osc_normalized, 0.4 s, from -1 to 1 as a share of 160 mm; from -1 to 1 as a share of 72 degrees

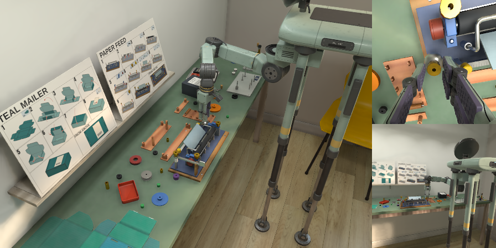R 476 300 870, 0 1 -100, 21 98 1, 29. Base. Camera -6 1540 1826, 34 -72 -61, -90 -43 0

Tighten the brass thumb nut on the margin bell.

[0.000, 0.000, 0.000, 0.001, 0.000, 0.382, 0.72, 0.000, 0.000, 0.000]
